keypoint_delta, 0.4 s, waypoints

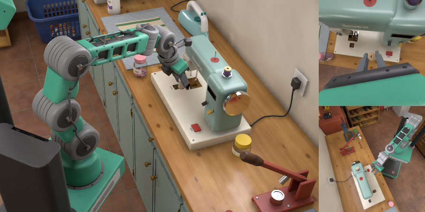R 107 1077 1317, 32 91 28, 64 0 -76, 26. Camera 1302, 1 68 74, 100 -2 0

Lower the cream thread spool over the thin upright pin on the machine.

R583360546503501495495501504
